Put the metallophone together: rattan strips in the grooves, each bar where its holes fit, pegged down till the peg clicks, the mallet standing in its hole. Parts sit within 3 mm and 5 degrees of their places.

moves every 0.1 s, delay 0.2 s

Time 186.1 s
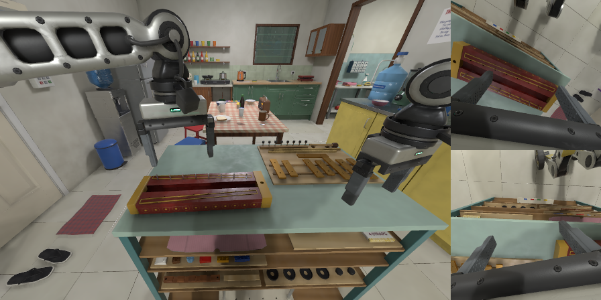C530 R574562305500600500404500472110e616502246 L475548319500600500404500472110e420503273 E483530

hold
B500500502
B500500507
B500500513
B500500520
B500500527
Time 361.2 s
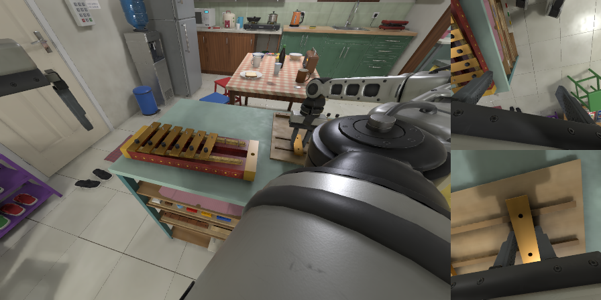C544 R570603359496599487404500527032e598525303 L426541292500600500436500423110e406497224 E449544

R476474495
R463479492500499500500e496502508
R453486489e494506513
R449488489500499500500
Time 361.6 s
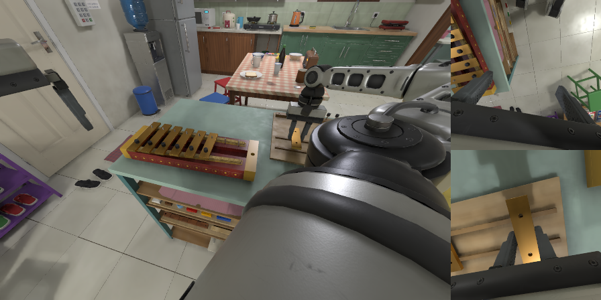C544 R563593357496599487404500527032e599524302 L426541292500600500436500423110e406497224 E449544

R448488489
R449489488499499500500
R449488488
R449488489500499501500
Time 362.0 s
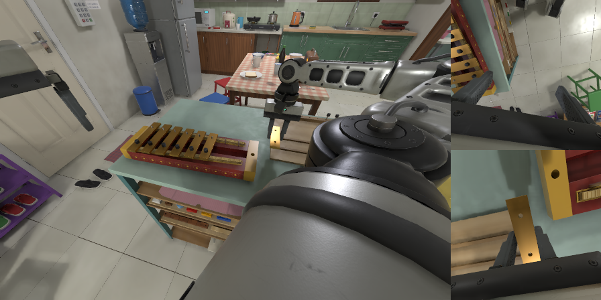C544 R540588352497599487403500525032e595526309 L426542292500600500436500423110e406497224 E449544

R449488489
R449488488500499501500
R449490488
R452496490500499500500
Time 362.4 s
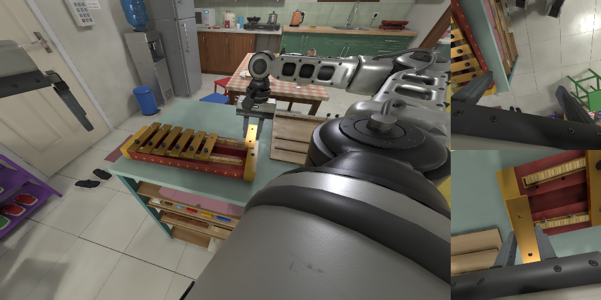C544 R518583347497599487403500524032e586528321 L426542292500600500436500423110e406497224 E449544

R459503492
R474509494
R488513497
R496509499
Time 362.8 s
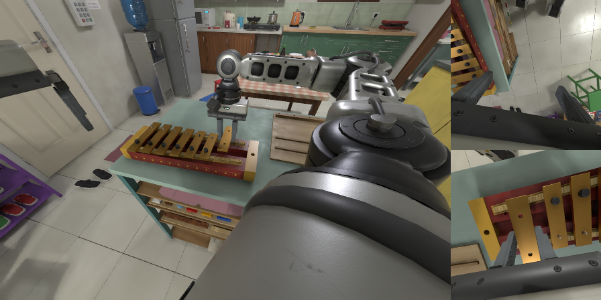C544 R498583343497599487403500523032e571531334 L426542292500600500436500423110e406497224 E449544

hold
hold
R501499500
R501500500
R501503501500499500500
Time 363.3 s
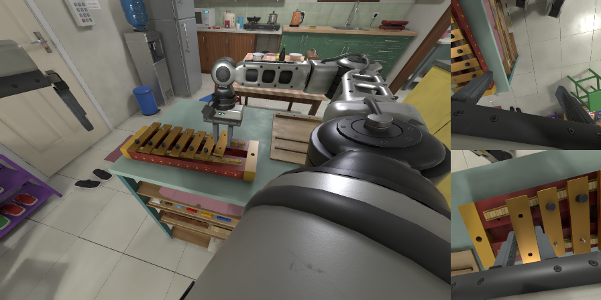C544 R496586342497599487403500523032e569532335 L426542292500600500436500423110e406497224 E449544

R500507501
R500510500
R500511500
R500509500
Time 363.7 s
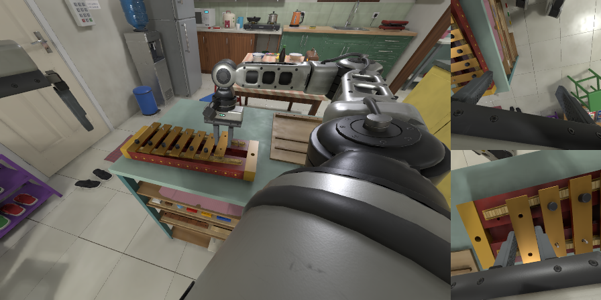C544 R496588343497599487402500522032e569532335 L426542292500600500436500423110e406497224 E449544

R500507500500500500510
R500503500500500500507
hold
hold
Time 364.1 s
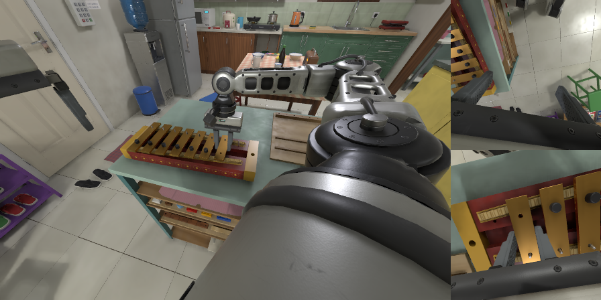C544 R496592343497599487402500522042e569533335 L426542292500600500436500423110e406497224 E449544

hold
hold
R500494500
R500487500
R500478500
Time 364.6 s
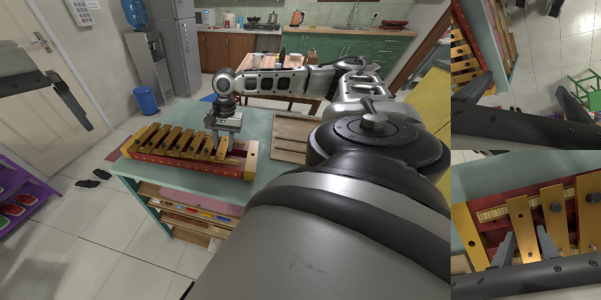C544 R496592343497599487402500522039e569533336 L426542292500600500436500423110e406497224 E449544

R500472500
R500476500
R500484500
R500492500
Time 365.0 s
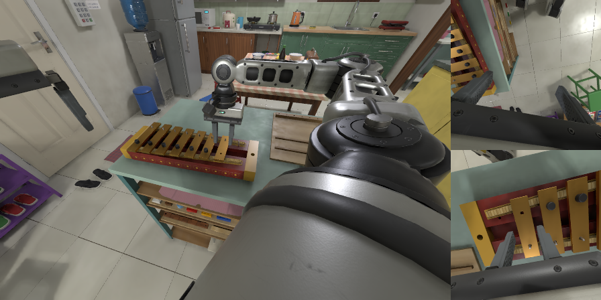C544 R496583343497599487402500522039e569532335 L426542292500600500436500423110e406497224 E449544

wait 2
R500500500
B500500501
B496500506
B489500515
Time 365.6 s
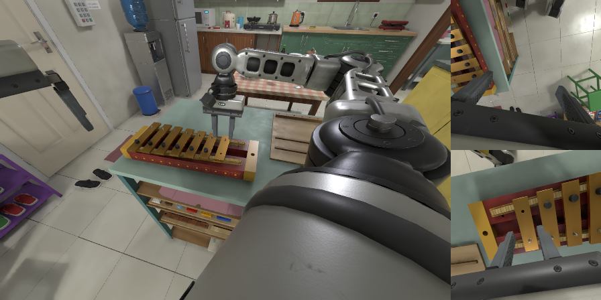C544 R496579343497599487402500522039e569532336 L426542292500600500436500423110e406497224 E449544

B481500527
R500499499 B473499538
L500500499 B466498547
L500500499 B460498555
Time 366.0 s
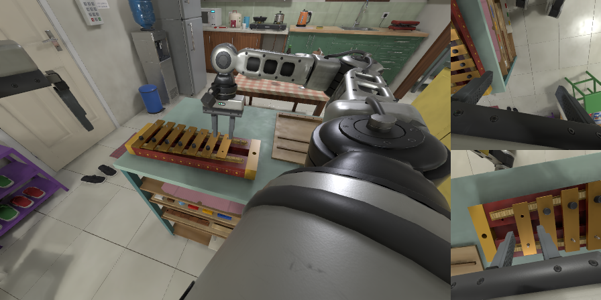C544 R496579343497599486402500522039e569532335 L426542292500600500436500423110e406497224 E449544

R500500499 L500499499 B456498563
B452497569
B449496573
B447496575
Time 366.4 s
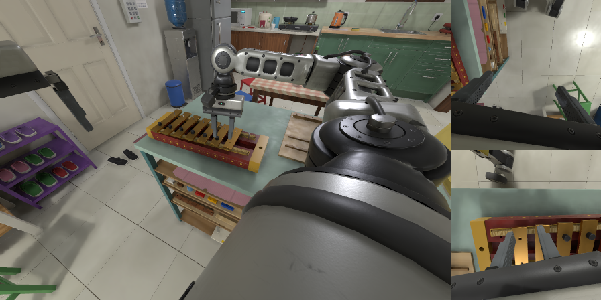C544 R496579343497599487402500522039e568532336 L426542292500600500436500423110e406497224 E449544

B446496577
L500500499 B446496576
B448497574
R500500501 B451497570
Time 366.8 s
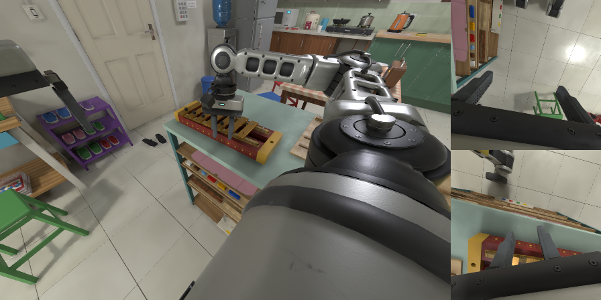C544 R496579343497599487402500522039e568532336 L426542292500600500436500423110e406497224 E449544

B455497565
B459497558
B465498550
R501500500 L500500501 B471499540
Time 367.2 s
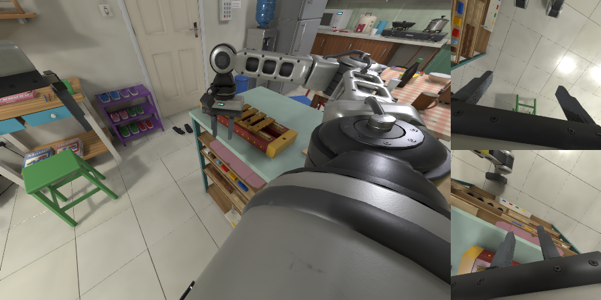C544 R496579343497599487402500522039e568532336 L426542292500600500436500423110e406497223 E449544

L500501502 B479500530
B486500520
B494500509
R501501501 B499500497
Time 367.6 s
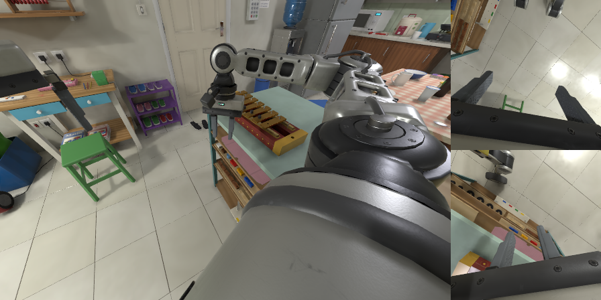C544 R496579343497599487402500522039e568532336 L426542292500600500436500423110e406497224 E449544

L500500501 B501500485
B500500474
B500500463
L501500501 B500500453
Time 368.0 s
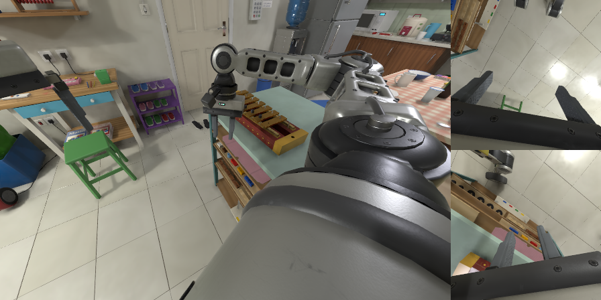C544 R497579343497599487402500522039e569532336 L426542292500600500436500423110e406497224 E449544

R501500500 B499500444
B499500436
B500500431
B500500427
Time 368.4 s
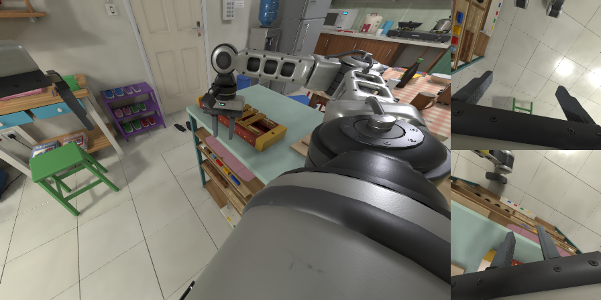C544 R497579343497599487402500522039e569532335 L427542292500600500436500423110e406497224 E449544

L500500501 B500500425
B500500424
B500500426
B500500430
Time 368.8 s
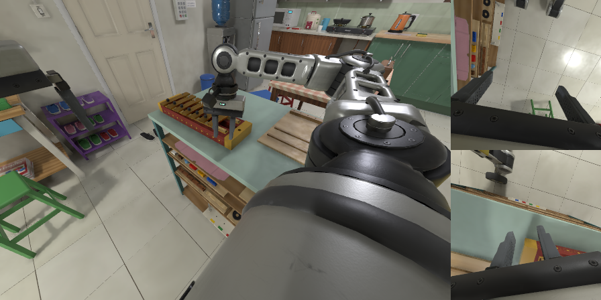C544 R497579343497599487402500522039e569532335 L427542293500600500436500423110e406497224 E449544

B500500435
L500500499 B500500442
B500500451
B500500461
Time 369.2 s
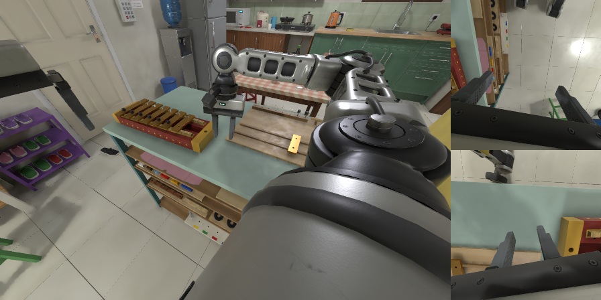C544 R497579343497599487402500522039e569532335 L427542293500600500436500423110e406497224 E449544

L499500500 B500500471
R499500500 B500500482
L499500499
R499500500
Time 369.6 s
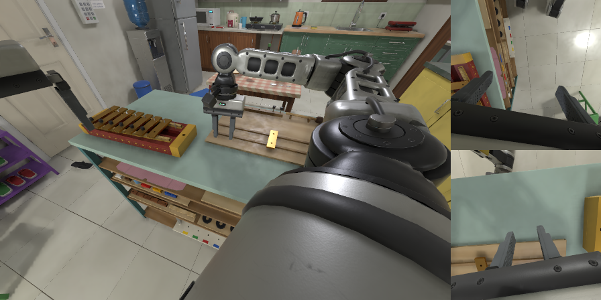C544 R497579343497599487402500522039e569532335 L427542292500600500436500423110e406497224 E449544

hold
L500500500
hold
hold
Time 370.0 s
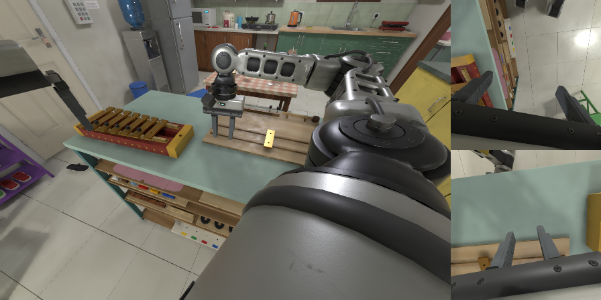C544 R497579343497599487402500522039e569532336 L426542292500600500436500423110e406497224 E449544

R505500506501500500486
R511500515503501499500
R519501526504501499500
R526501534506501499500
R530501540507502498500
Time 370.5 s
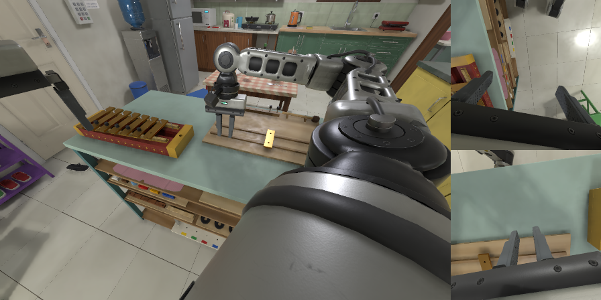C544 R499579346497599489403500523025e570531335 L426542292500600500436500423110e406497224 E449544

R532501543507502498500
R532501543508502498500
R532501543508502498500
R532501543508502498500
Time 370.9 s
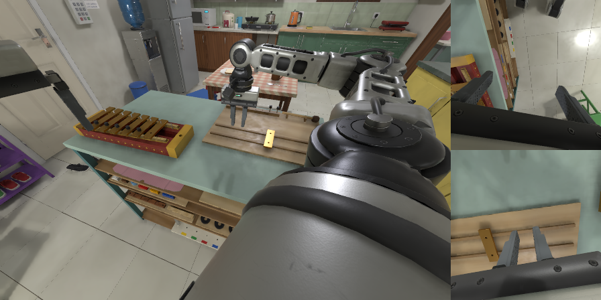C544 R512580363499600498403500525025e576530331 L426542292500600500436500423110e406497224 E449544

R532501543508502498500
R532501543508502498500
R532501543508502497500
R532500543508502497500
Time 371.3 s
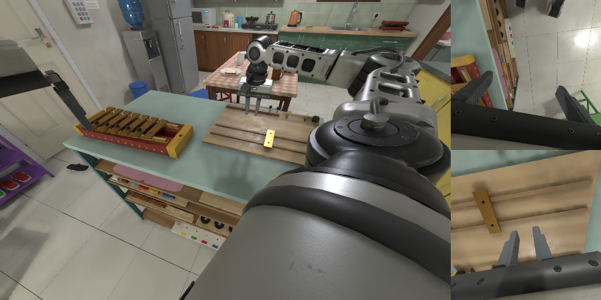C544 R526580382502600509404500528025e579529329 L426542292500600500436500423110e406497224 E449544

R531500544508502498500
R531501544508502498500
R532501543508502497500
R529504540507502497500
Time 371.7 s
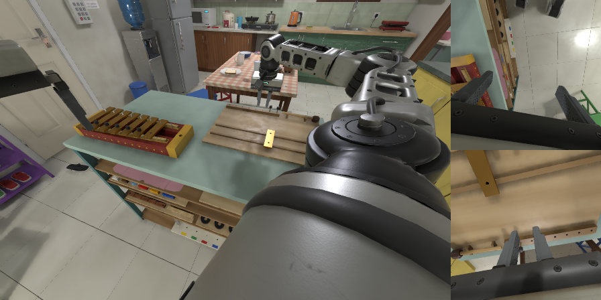C544 R541580401506598520405500531025e577530330 L426542292500600500436500423110e406497224 E449544

R526508536507502498500
R517512525505501499500
R507513512503500499500
R501509504
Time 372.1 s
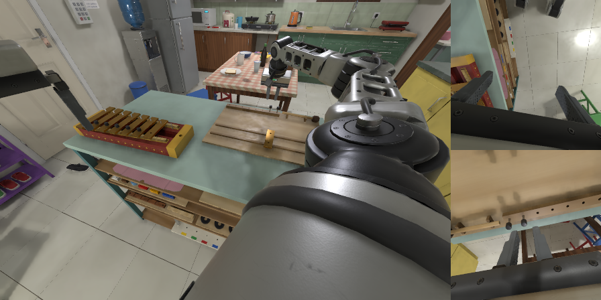C544 R554582418511595530406500534025e572532334 L426542292500600500436500423110e406497224 E449544

R500503501
hold
hold
hold
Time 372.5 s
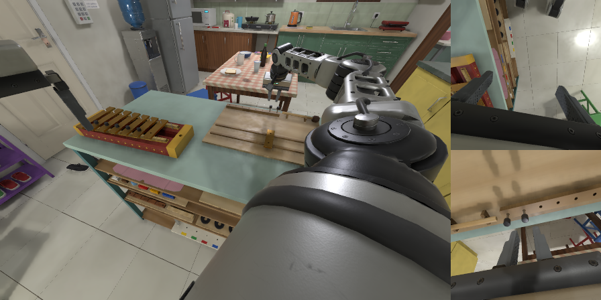C544 R557586422512594532406500534025e570533335 L426542292500600500436500423110e406497224 E449544

hold
R499500500
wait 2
R498509498
R497517496
R499519497
R500516499
R499510500
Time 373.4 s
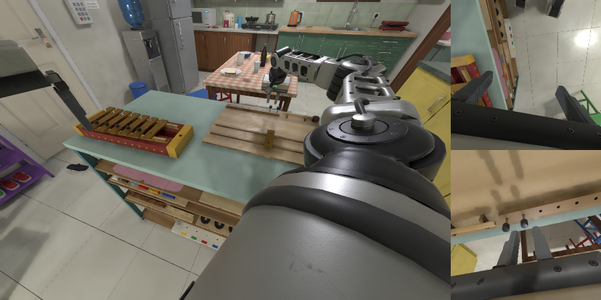C544 R556590421512594532406500534025e571533334 L426542292500600500436500423110e406497224 E449544

hold
hold
R501500500500500500475
hold
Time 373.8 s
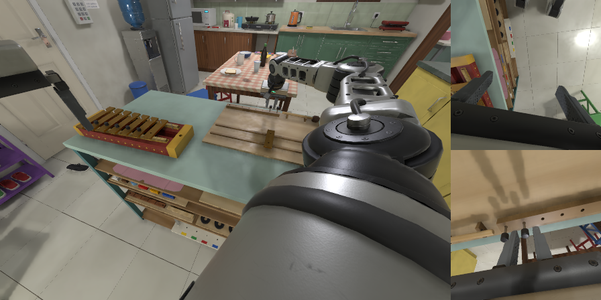C544 R555594421512594532406500534025e570534334 L426542292500600500436500423110e406497224 E449544

hold
hold
hold
hold
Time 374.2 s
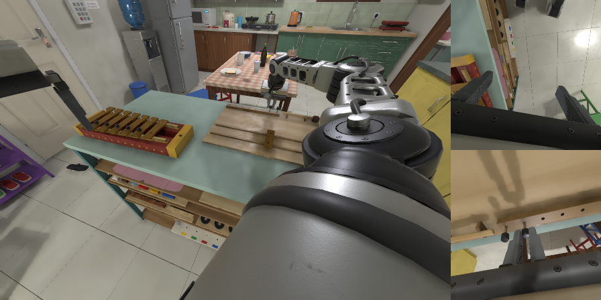C544 R556594421512594532406500534012e570534334 L426542292500600500436500423110e406497224 E449544

R500491500
R498482499
R491475496
R481474492
R467481486
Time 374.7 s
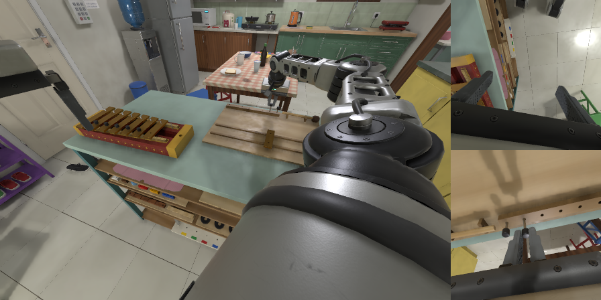C544 R555590420512594532406500534012e571533334 L426542292500600500436500423110e406497224 E449544

R456490481
R451495478
R450496477
R450496478499499501500
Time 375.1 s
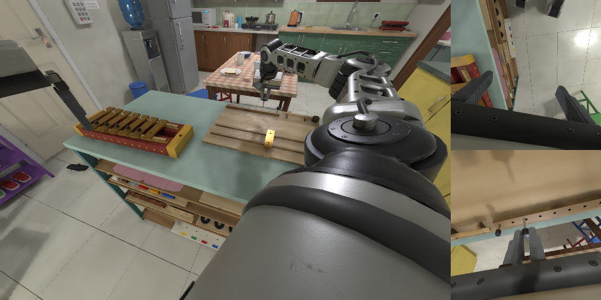C544 R542582415512594533406500534012e571532334 L426542292500600500436500423110e406497224 E449544

R450496478
R450496478500499500500
R450495478
R450495478e471503512
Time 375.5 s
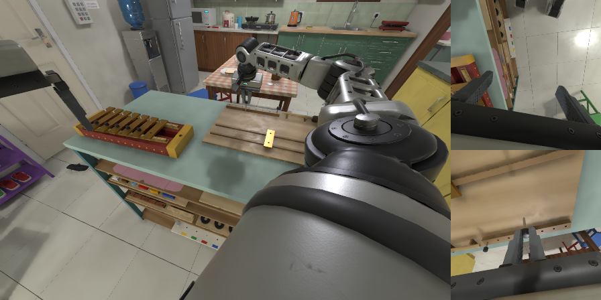C544 R520580405511594532406500533012e565534337 L426542292500600500436500423110e406497224 E449544

R450495478500499500500
R450495478
R450496477
R450496478
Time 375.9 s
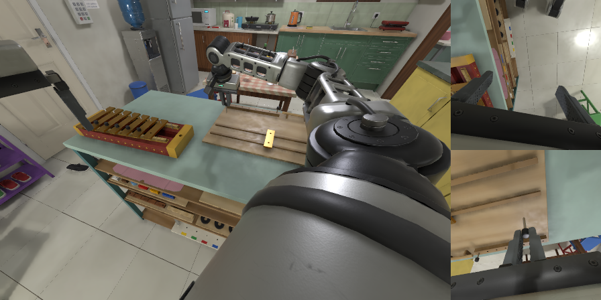C544 R497578395511594533405500532012e553536342 L426542292500600500436500423110e406497224 E449544

R450496478500499500500
R450495478
R450495477e456496500
R450496478500499501500
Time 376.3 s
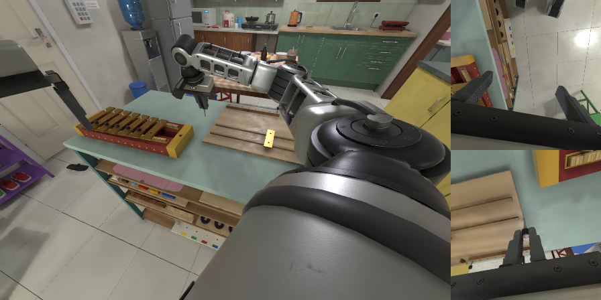C544 R475576385511594533405500531012e536538345 L426542292500600500436500423110e406497224 E449544

R450495478500499501500
R450495478
R451496478500499500500
R453499478
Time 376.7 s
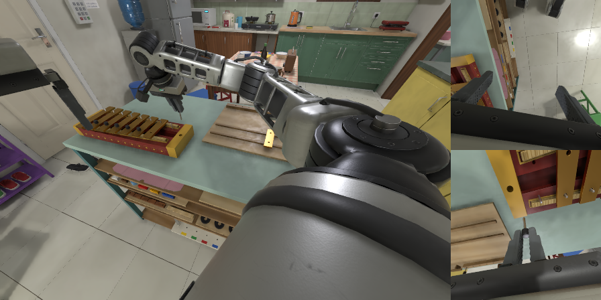C544 R452573375510594533405500530012e516537344 L426541292500600500436500423110e406497224 E449544

R457503481
R470509487
R485513493
R495509498
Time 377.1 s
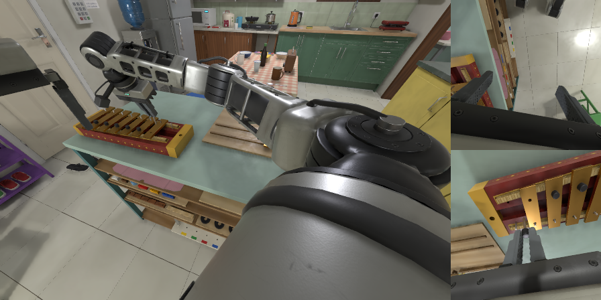C544 R431573366510594532405500530012e495535336 L426541292500600500436500423110e406497224 E449544

hold
R500500500
hold
hold
hold
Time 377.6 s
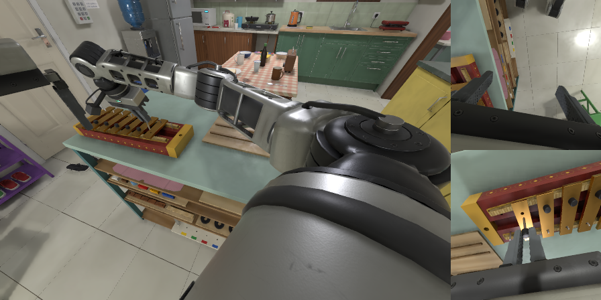C544 R427577364510594533404500529012e492537334 L426541292500600500436500423110e406497224 E449544

hold
R501500500
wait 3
R499504498
R499508497
